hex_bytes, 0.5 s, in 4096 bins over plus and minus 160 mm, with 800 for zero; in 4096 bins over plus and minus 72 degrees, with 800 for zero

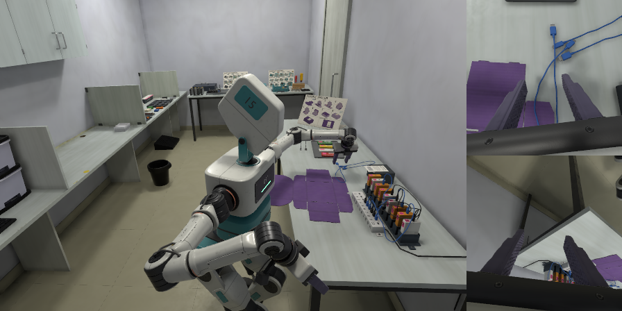R 192 648 571, 51 82 26, -45 0 89, 70. L 623 760 1544, 5 86 51, 100 -5 -2, 62. Base. Camera 860, -2 40 91, 100 6 0

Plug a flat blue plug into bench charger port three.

800800800800800800746C1F970C75826A1084F84B800800800
